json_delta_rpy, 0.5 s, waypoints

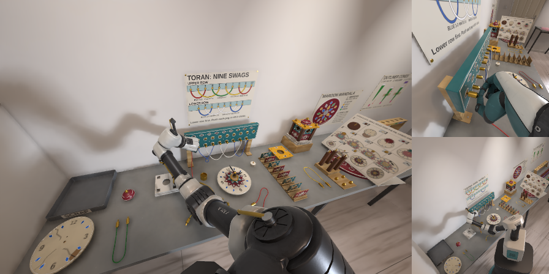R 561 -451 201, 44 -29 -85, -55 -83 0, 0, tips 17 41 108, 19 52 109, 6 43 74, -10 40 66, -21 39 60. Base. Head -45 35. Camera 57 -66 717, 58 -58 -58, -71 -71 0

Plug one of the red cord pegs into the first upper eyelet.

{"arm": {"position": {"x": 8.6, "y": -5.6, "z": 1.3}, "rotation": {"roll": 0.0, "pitch": -0.2, "yaw": 0.1}, "thumb": {"thumb_x": 1.8, "thumb_y": 13.0, "thumb_z": -9.0}, "index": {"index_x": 2.1, "index_y": -12.0, "index_z": -9.0}, "middle": {"middle_x": 0.0, "middle_y": 0.1, "middle_z": -3.9}, "ring": {"ring_x": 0.0, "ring_y": 0.0, "ring_z": -4.3}, "little": {"little_x": 1.0, "little_y": 0.6, "little_z": -3.8}}, "base": {"forward": 0.1, "left": 0.0, "turn_left": 0.0}}
